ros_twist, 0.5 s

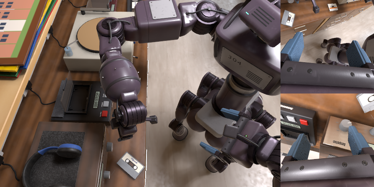R 676 -183 154, 10 -34 -94, 44 86 -27, 84. L 554 90 379, -5 -81 -58, -94 -17 31, 94. Camera 853 118 892, -38 -41 -83, -73 68 0

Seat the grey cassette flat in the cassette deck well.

right_twist: {linear: {x: 0.028, y: 0.110, z: -0.038}, angular: {x: 0.07, y: -0.36, z: -1.17}}
right_gripper: {position: 0.084}
left_twist: {linear: {x: 0.000, y: 0.000, z: 0.000}, angular: {x: 0.00, y: 0.00, z: 0.00}}
left_gripper: {position: 0.094}
